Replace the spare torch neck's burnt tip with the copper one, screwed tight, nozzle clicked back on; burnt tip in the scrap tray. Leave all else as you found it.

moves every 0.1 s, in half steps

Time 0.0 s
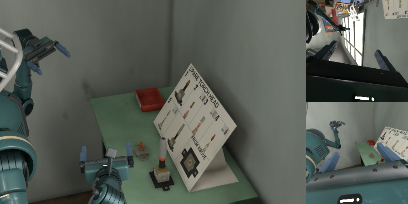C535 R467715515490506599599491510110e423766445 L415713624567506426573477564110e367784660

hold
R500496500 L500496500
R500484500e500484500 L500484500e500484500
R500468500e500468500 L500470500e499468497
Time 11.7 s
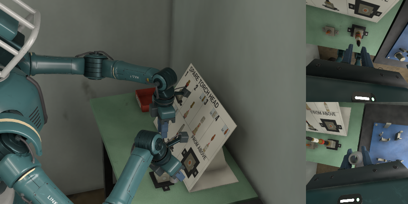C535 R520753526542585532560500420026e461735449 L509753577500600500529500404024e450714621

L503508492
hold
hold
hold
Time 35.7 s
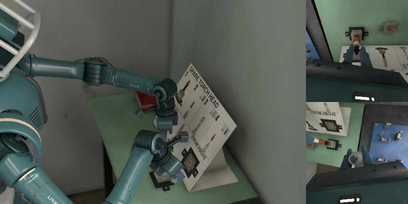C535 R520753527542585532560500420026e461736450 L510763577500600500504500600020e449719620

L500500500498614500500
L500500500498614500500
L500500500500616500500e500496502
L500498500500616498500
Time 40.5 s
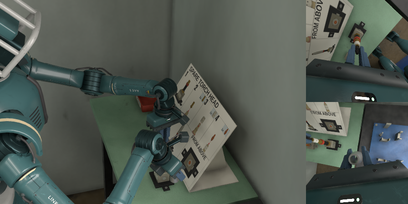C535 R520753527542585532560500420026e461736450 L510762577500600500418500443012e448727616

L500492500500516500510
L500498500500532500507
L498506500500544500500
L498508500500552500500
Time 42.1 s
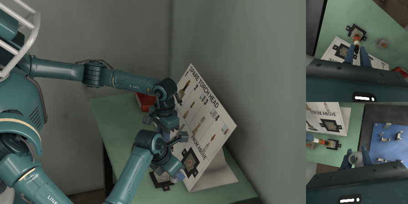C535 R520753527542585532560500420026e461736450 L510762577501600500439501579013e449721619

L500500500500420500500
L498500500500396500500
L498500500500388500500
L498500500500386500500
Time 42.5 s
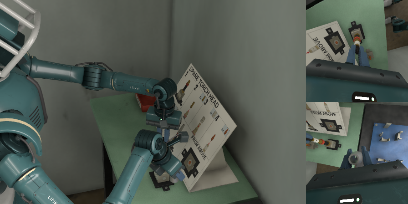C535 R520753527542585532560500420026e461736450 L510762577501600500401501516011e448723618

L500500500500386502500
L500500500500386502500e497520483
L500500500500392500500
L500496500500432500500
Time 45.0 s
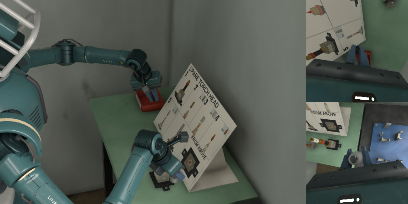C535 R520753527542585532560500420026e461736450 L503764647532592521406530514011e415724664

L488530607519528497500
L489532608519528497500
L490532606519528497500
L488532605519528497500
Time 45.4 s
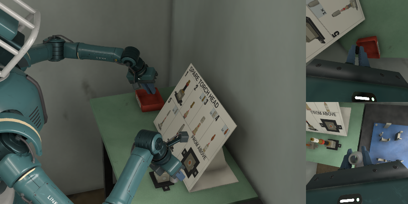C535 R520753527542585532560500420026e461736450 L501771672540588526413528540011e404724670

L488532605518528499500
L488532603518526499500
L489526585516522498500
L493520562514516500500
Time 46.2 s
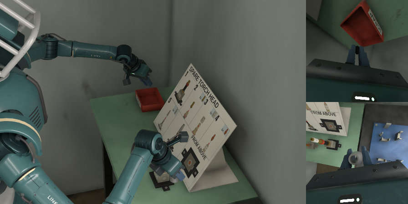C535 R520753527542585532560500420026e461736450 L498779698547583531424520562011e398724672

L500504500
L504522501
L508544503
L510564504
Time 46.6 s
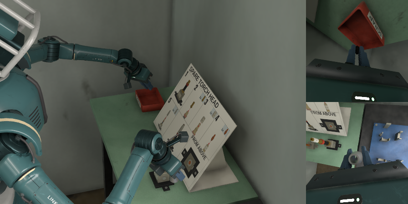C535 R520753527542585532560500420026e461736450 L499785698547583530424520562011e399726671

L510570503
L506566503
L502554502
L500536500
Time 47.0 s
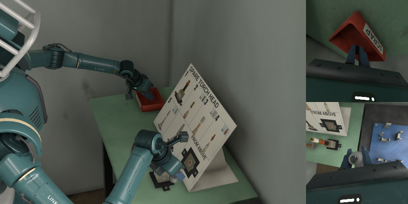C535 R520753527542585532560500420026e461736450 L500798699547583530424520562011e403731667

L500520500
L500506500
hold
hold
L500502500500500502510
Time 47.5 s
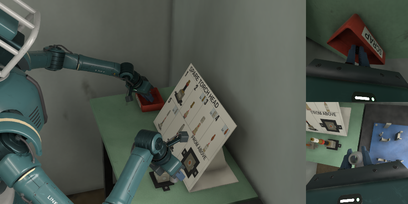C535 R520753527542585532560500420026e461736450 L500800699547583531425520562011e404732666

hold
hold
hold
hold
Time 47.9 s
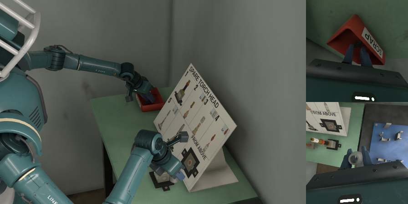C535 R520753527542585532560500420026e461736450 L500800699547583531424520562021e404732666

hold
L498478500498498498503
L494456497496496497500
L492434497496494497500
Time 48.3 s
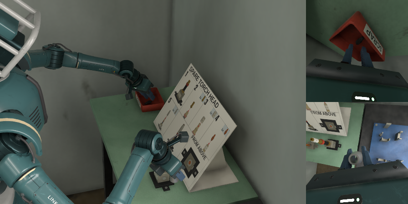C535 R520753527542585532560500420026e461736450 L500796698547583530424521561024e402731668

L493422491494492497500
L491420476494492499500
L491428456494492501500
L491448430491490503500
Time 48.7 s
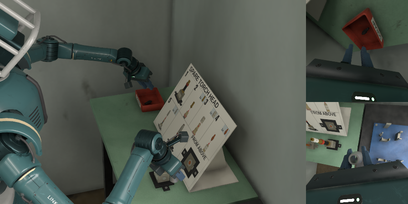C535 R520753527542585532560500420026e461736450 L498779693546583530421524556024e398725672

L492472410489490504500
L493486398489492506500
L494492396491492507500
L494498396489490508500
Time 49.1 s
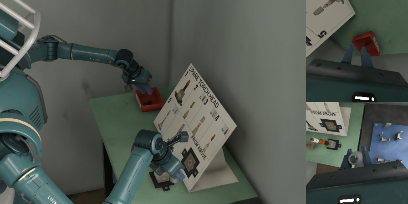C535 R520753527542585532560500420026e461736450 L496775673542587526416525548024e399725671

L494502396488490510500
L494506396486490514500e542510480
L492512398485490516500
L491516401483490518500
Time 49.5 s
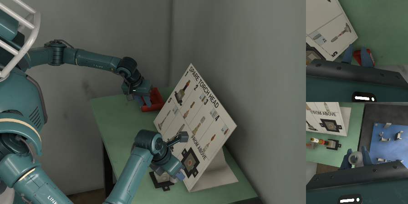C535 R520753527542585532560500420026e461736450 L495776654533592521411523540024e407728667

L491520401483490520500
L490522405483490522500
L488524405482490524500
L488524405482490526500
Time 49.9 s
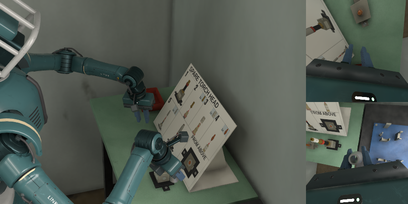C535 R520753527542585532560500420026e461736450 L493780633518598511406514531024e417733659

L490524407484490524500
L491520426487492518500
L494514446490494515500
L496506471
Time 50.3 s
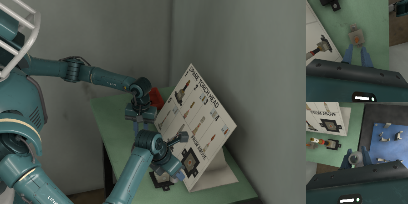C535 R520753527542585532560500420026e461736450 L491785614501600501403501524024e425736650

hold
hold
hold
L502518500500498500500
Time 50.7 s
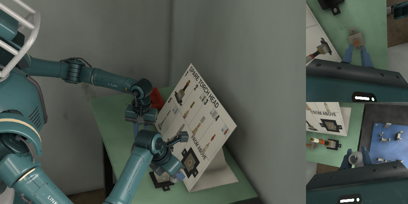C535 R520753527542585532560500420026e461736450 L491785613500600500403500523024e425736650

L504536501500496500500
L504542501
L502536500
L500532500
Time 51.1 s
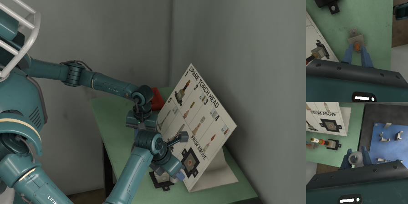C535 R520753527542585532560500420026e461736450 L492793613500600500402500522024e425739648

L500530500
L500520500
hold
hold
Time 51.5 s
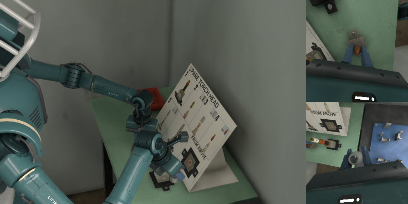C535 R520753527542585532560500420026e461736450 L492797613500600500402500522024e424740647

hold
L498500500500500500476
hold
hold
hold
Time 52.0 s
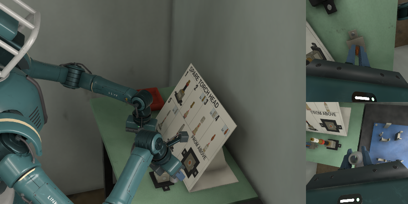C535 R520753527542585532560500420026e461736450 L491797613500600500402500522011e424740647

hold
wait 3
L500482500500492500500
L500464500500482500500
L503444496500474500500
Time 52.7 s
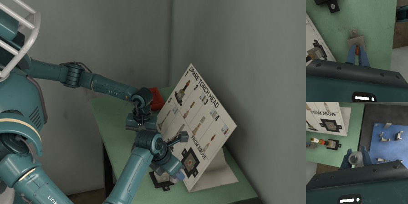C535 R520753527542585532560500420026e461736450 L491794613500600500401500516011e424740648

L506432489500468500500
L514420472500466500500
L523418457500464500500
L528416450500466500500
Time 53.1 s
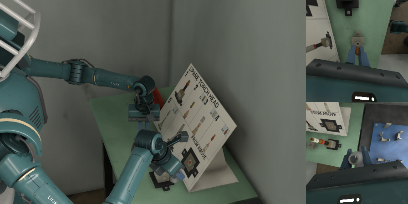C535 R520753527542585532560500420026e461736450 L493780609501600500400501494011e430735645

L528418448500466500500e549452469
L529422446500466500500e550446467
L529428442500464500500e549446461
R500500500 L532446434500466500500e548452449
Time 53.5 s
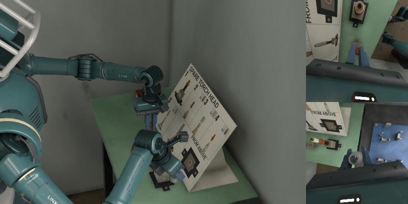C535 R520753527542585532560500420026e461736450 L500761596501600499406500466011e440725638

L537464429500466500500
L538486425500466500500
L537502429500466498500
L526508447500472498500
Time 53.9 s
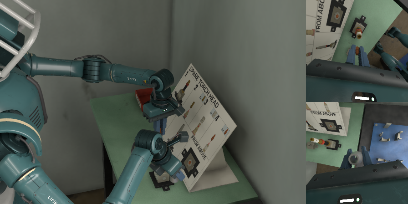C535 R520753527542585532560500420026e461736450 L508757581500600500417500444011e448720623

L514510472500480500500
L506506489500490500500
hold
hold
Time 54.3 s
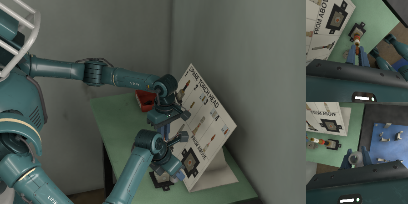C535 R520753527542585532560500420026e461736450 L510758577501600500423500436011e449719619

hold
L500512500
L502524500
L500524500
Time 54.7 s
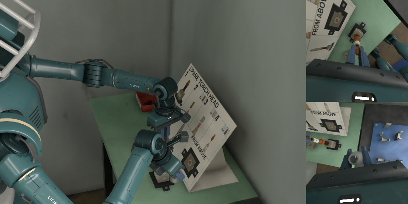C535 R520753527542585532560500420026e461736450 L510762577500600500423500436011e449720619

L500516500500506500500
L500506500498546500500
L500504502500588500500
L500504502500610500500
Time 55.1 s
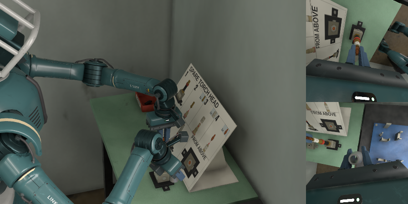C535 R520753527543585532560500420026e461736450 L510763577501600500404501473011e449720619

L500504502500614500500
L500504502500616500500
L500504502500616500500
L500504502500614500500
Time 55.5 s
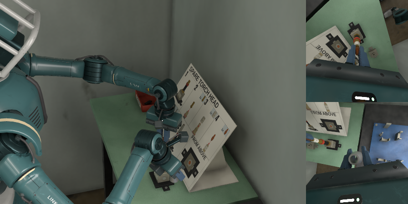C535 R520753527542585532560500420026e461736450 L510763577500600500415500553011e449717621

L500504502500614500500
L502504502500616500500
L502504500500616500500
L502504500498616500500
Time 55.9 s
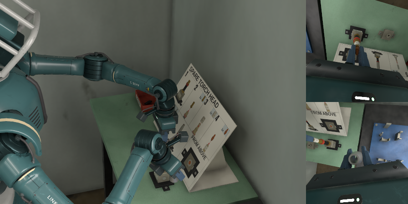C535 R520753527543585532560500420026e461736450 L510763577500600500482500598011e450715621

L502504500498616500500
L500504500498616500500
L500504500500616500500
L500504500500616500500
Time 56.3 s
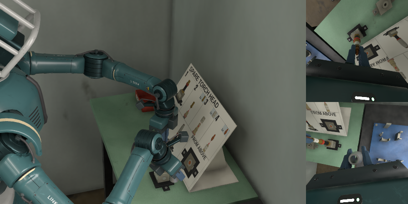C535 R520753527542585532560500420026e461736450 L510763577501600500561499579011e450713622

L500504500498616500500
L500504500498616500500
L500504500500616500500e500502500
L500504500500614500500
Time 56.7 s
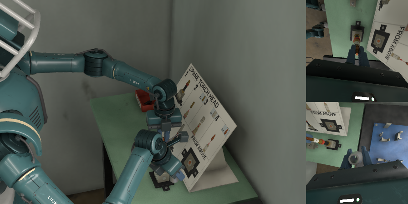C535 R520753527542585532560500420026e461736450 L510763577501600500600499508011e450712623

L500504500500614500500
L500504500500616500500
L500504500500616502500
L500504500500616502500
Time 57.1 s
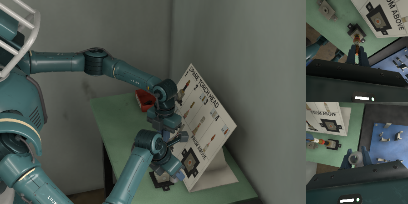C535 R520753527542585532560500420026e461736450 L510763577501600500573499432011e450710623

L498504500500616500500
L498504500500616500500
L498504500500616502500
L498504500500616502500
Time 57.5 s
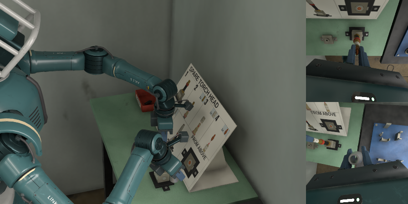C535 R520753527542585532560500420026e461736450 L510763577501600500498500400011e450709623

L498502500500608500500
L498500502500570500500
L498496502
hold
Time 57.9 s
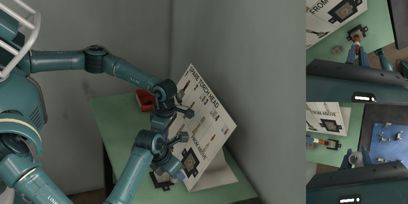C535 R520753527542585532560500420026e461736450 L510763577501600500458500409011e450708623

hold
L498496502500474502510
L498496502500446502509
L500498500500416500500
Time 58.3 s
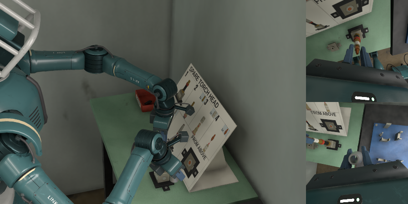C535 R520753527542585532560500420026e461736450 L510762577501600499476500403021e450708623

L500502500502396500500
L500502500500388500500
L500500500500386500500e498512500
L500502500500386500500
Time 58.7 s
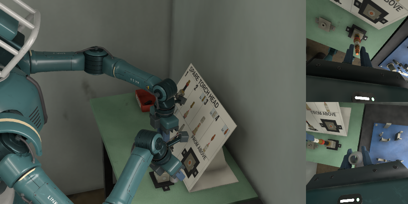C535 R520753527542585532560500420026e461736450 L510762577501600500560499420020e450709623

L500504500500386500500
L500502500500386500500
L500500500500386500500
L500500500500386500500
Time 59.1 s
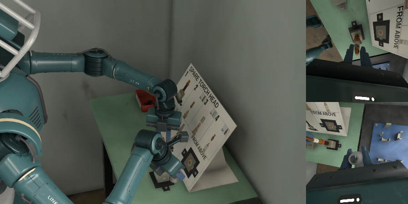C535 R520753527542585532560500420026e461736450 L510763577501600500600499491020e450711623

L500500500500386500500
L500500500500386500500
L500500500500384500500
L500500500500384500500
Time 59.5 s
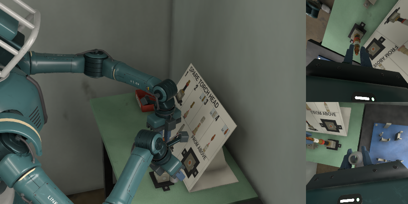C535 R520753527542585532560500420026e461736450 L510763577501600500573500568020e450712622

L500500500500386500500
L498500500500386500500e501514496
L498500500500386500500
L500500500500386500500
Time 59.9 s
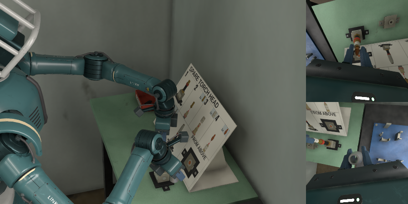C535 R520753527542585532560500420026e461736450 L510763577501600499499501600020e450715622

L502500500500386500500
L500500500500386502500
L500500500500386502500
L500500500502386500500
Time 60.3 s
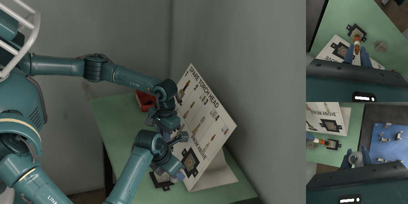C535 R520753527542585532560500420026e461736450 L510763577501600499426501567020e449716621

L500500500502386500500
L498500500500386500500
L500500500500394500500e497518493
L500500500500432500500
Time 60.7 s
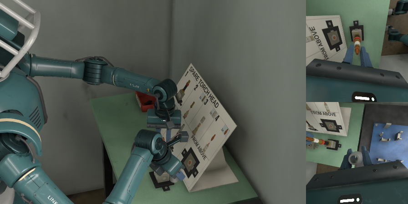C535 R520753527542585532560500420026e461736450 L510763577501600500400501496020e449719621

L500500498500474500500
hold
hold
L500500500500528500480
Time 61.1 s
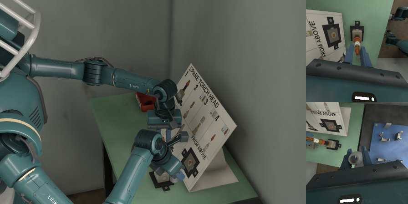C535 R520753527542585532560500420026e461736450 L510763577501600500400501491020e449719620

L500500500500558500500
L500500502500584500500
L500500502500602500500
L500500502500612500500
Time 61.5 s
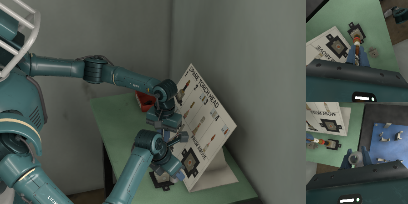C535 R520753527542585532560500420026e461736450 L510763577500600500416501554011e449717621

L500500502500614500500
L500500500500614500500
L500500500500614500500
L500500500500614498500
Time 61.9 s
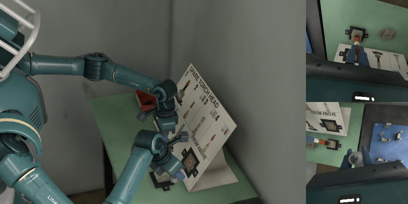C535 R520753527542585532560500420026e461736450 L510763577500600500484500599011e450715621

L500500500500614500500
L500500500500616500500
L500500500498616500500
L500500500498614500500
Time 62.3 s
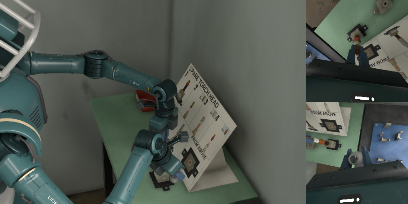C535 R520753527542585532560500420026e461736450 L510763577501600500562500578011e450713622

L500500500500614500500
L500500500500614500500
L500500500500614500500
L500500500500614500500
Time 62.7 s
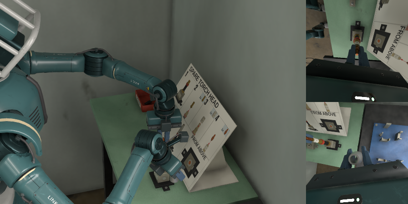C535 R520753527542585532560500420026e461736450 L510763577501600500599499517011e450711623

L500500500500614500500
L500500500500614500500
L500500500500614500500
L500500500500616502500e498500500
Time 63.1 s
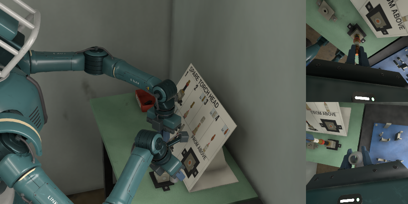C535 R520753527542585532560500420026e461736450 L510763577501600500579499439011e450710623

L498500500500616502500
L498500500500614500500
L498500500500614500500
L498500500500614500500
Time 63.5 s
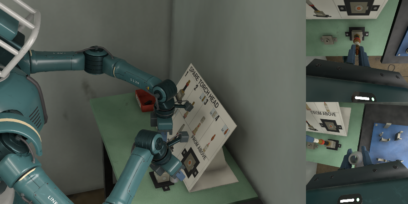C535 R520753527542585532560500420026e461736450 L510763577501600500497500400011e450709623

L498500500500606502500
L498500502500568502500
L498500502500526500500
hold
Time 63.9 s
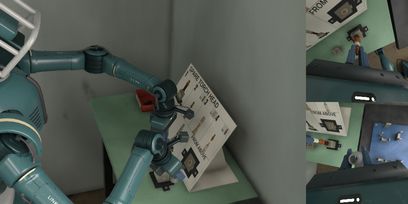C535 R520753527542585532560500420026e461736450 L510763577501600500457500410011e450708623

hold
L498500502500474502510
L498500502500444502509
L498500502500416500500
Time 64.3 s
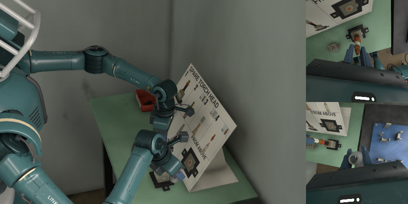C535 R520753527542585532560500420026e461736450 L510763577500600500482500402020e450709623

L500500500500396500500
L502500498500386500500
L500500498500386500500
L500500500500386500500e500510498
